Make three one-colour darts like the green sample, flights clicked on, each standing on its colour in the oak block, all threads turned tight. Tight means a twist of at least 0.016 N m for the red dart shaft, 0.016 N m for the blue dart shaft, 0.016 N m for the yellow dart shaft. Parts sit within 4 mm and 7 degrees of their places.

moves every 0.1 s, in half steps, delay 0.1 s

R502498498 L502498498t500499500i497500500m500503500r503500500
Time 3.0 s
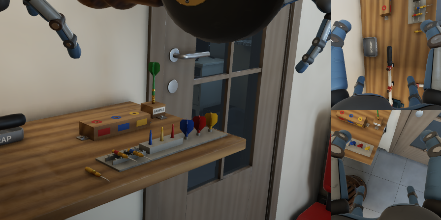C517 R572529517445577532581541542195t500390679i609500679m500609679r391500679e619499393 L432530439505584554599501489195t500610679i610500679m500390679r390500679e511499343

Lt500493501i490500502m500510502r510500502
Lt500468509i479500506m500521506r521500506
Lt500468508i479500505m500521505r521500505
Lt500467505i479500504m500521504r521500504
Lt500479501i479500502m500521502r521500502
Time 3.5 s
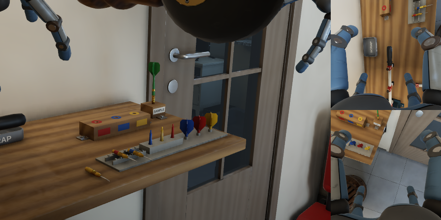C517 R572529517445577532581540542195t500390679i609500679m500609679r391500679e619499393 L432530439505584554599501489156t500583686i592500684m500408684r408500684e511499343

Lt500484499i479500501m500521501r521500501
Lt500488498i479500500m500521500r521500500
Lt500489497i479500499m500521499r521500499
Lt500488495i479500497m500521497r521500497
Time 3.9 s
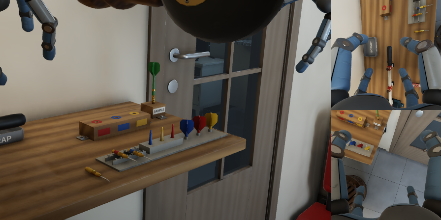C517 R572529517445577532581540542195t500390679i609500679m500609679r391500679e619499393 L432530439505584554599501489101t500557686i563500685m500437685r437500685e511499343

Lt500488494i480500496m500520496r520500496
Lt500491495i482500496m500520495r518500496
Li485500497m500519494r515500497
Li486500498m500519493r514500498
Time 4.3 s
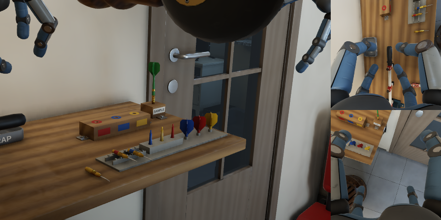C517 R572529517445577532581540542195t500390679i609500679m500609679r391500679e619499393 L432530439505584554599501489066t500544680i542500682m500459681r458500682e511499343

Li490500498m500518492r510500498
Lm500518491
L502498496m500517490
Lm500516489
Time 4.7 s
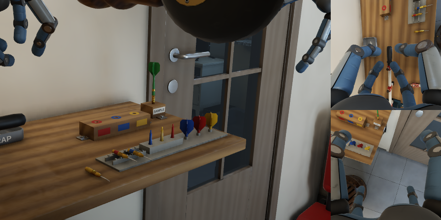C517 R572529517445577532581540542195t500390679i609500679m500609679r391500679e619499393 L432530439505584554599501489041t500542679i528500679m500482672r472500679e511499343

Lm500515488
L502498498m500514487
Lm500514487
Lm500513486 B500499499
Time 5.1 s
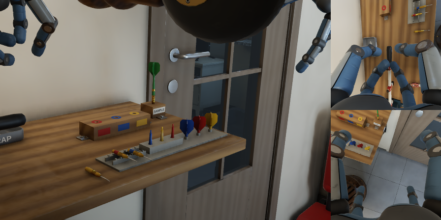C517 R572529517445577532581540542195t500390679i609500679m500609679r391500679e619499393 L432530438505584554599501489022t500542679i528500679m500501658r472500679e511499342

Lm500512486 B502490494
Lm500511485 B505475485
Lm500510485 B507462478
Lm500509484 B508456474
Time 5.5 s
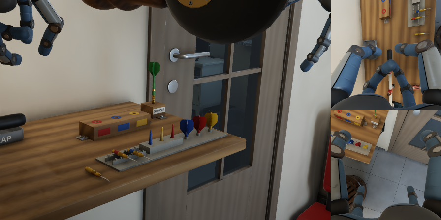C517 R578529519446577534583540540195t500390679i609500679m500609679r391500679e624499395 L436530443507584554599500487006t500542679i528500679m500516641r472500679e514499347

Lm500508484 B508456474
Lm500505487 B507464478
Lm500502490 B504479487
Lm500500493
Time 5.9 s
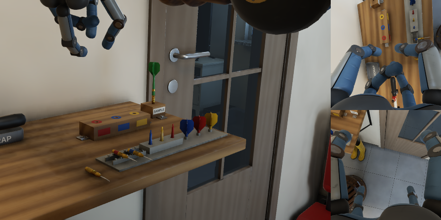C517 R608530534448577537585541533195t500390679i609500679m500609679r391500679e641499404 L462529469509585553598502480000t500542679i528500679m500526622r472500679e529499364

Lm500499495
hold
hold
hold
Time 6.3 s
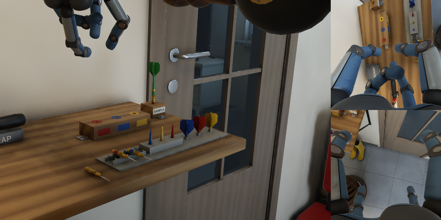C517 R607529531449577538585540534195t500390679i609500679m500609679r391500679e642499404 L460530467511584553598501479000t500542679i528500679m500526614r472500679e529499365

hold
hold
hold
hold
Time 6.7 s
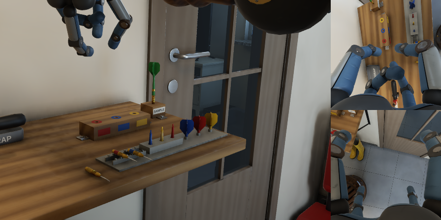C517 R610530533449577538585541533195t500390679i609500679m500609679r391500679e643499405 L462529470510584553598501479000t500542679i528500679m500526614r472500679e530499365

hold
L500506496496506500500
L508516496490514502500
L516526496484522502500
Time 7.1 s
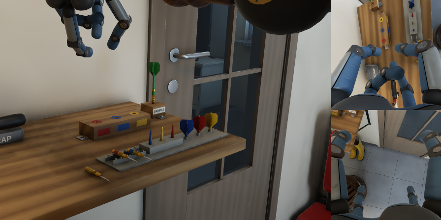C517 R608529532449577538585540533195t500390679i609500679m500609679r391500679e643499404 L462531469512585551597501476000t500542679i528500679m500526614r472500679e529499367

L522536494478530502500
L522542494472536504500
L522546492470538504500
L522546490470538502500
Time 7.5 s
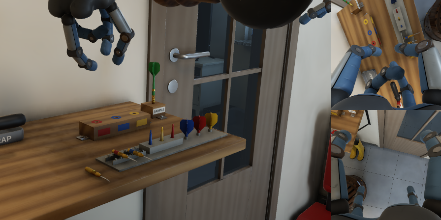C517 R609529533449577538585540533195t500390679i609500679m500609679r391500679e643499404 L466538467519592535590498457000t500542679i528500679m500526614r472500679e525498372

L524546490472538502500
L524544490472536504500
L522538492474534504500
L516528494480526502500
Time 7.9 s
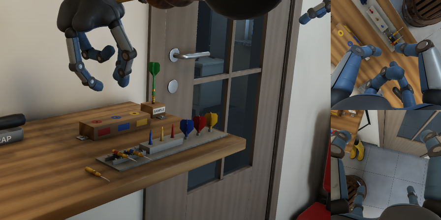C517 R609529533449577538585540533195t500390679i609500679m500609679r391500679e643499404 L471550464523597505572486432000t500542679i528500679m500526614r472500679e520496381

L510518496488516502500
L506508496494508502500
hold
hold
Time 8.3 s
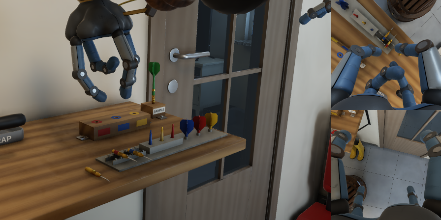C517 R609529533449577538585540533195t500390679i609500679m500609679r391500679e643499404 L473554464522597494565481426000t500542679i528500679m500526614r472500679e519495383

hold
hold
L502500500
L504500502
hold
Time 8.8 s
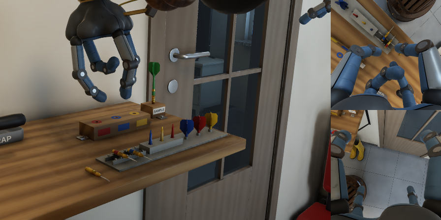C517 R609529533449577538585540533195t500390679i609500679m500609679r391500679e643499404 L473554464522597494565481426000t500542679i528500679m500526614r472500679e519495383

hold
hold
Lt500490504i491500500r509500500
Lt500486501
Lt500479496i491500500r509500500
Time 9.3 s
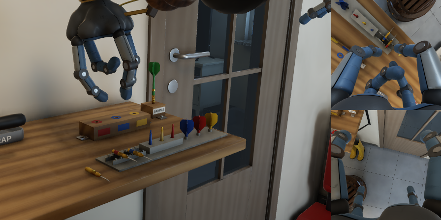C517 R609529533449577538585540533195t500390679i609500679m500609679r391500679e643499404 L473554464522597494565481426000t500537681i524500679m500526614r476500679e519495383

Lt500474490i493500500r507500500
Lt500476490
Lt500478489
Lt500479487
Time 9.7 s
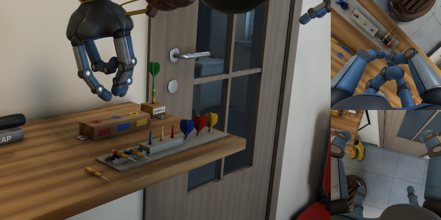C517 R609529533449577538585540533195t500390679i609500679m500609679r391500679e643499404 L473554464522597494565481426000t500507671i516500680m500526614r484500680e519495383

Lt500480486
Lt500483487
Lt500489489
Lt500492490
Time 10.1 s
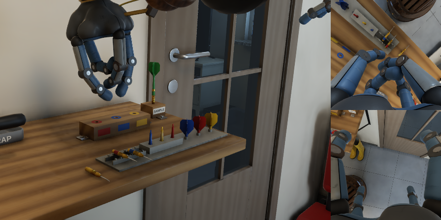C517 R609529533449577538585540533195t500390679i609500679m500609679r391500679e643499404 L473554464522597494565481426000t500486657i515500679m500524613r485500679e519495383

Lt500494492
L500500498t500495494
L500508496
L500516496498498498500
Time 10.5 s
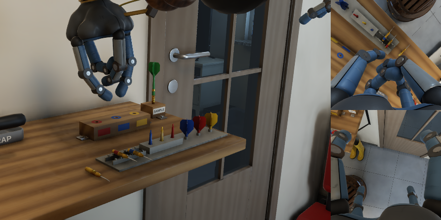C517 R609529533449577538585540533195t500390679i609500679m500609679r391500679e643499404 L473555464522597494565481426000t500482652i515500679m500523612r485500679e519495383

L502530496496496496500
L500540496494496494500
L500548494494496494500t500496497
L500550492494496494500
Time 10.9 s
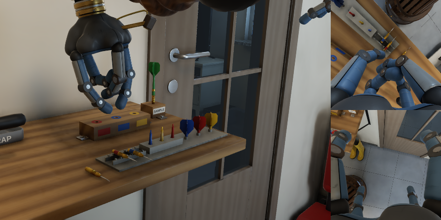C517 R609529533449577538585540533195t500390679i609500679m500609679r391500679e643499404 L473562463526596491566476429000t500482652i515500679m500524612r485500679e518495385

L502550492496496494500t500496498
L500544494496496496500t500497498
L500534494496498498500
L502520496498498498500t500495494
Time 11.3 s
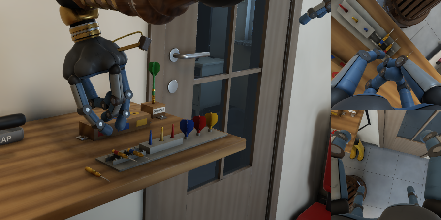C517 R609529533449577538585540533195t500390679i609500679m500609679r391500679e643499404 L473573462530595488567470432000t500484655i515500679m500523612r485500679e515494387

L502508498t500495493
hold
hold
hold
L510502502494502506500t500498497m500502499
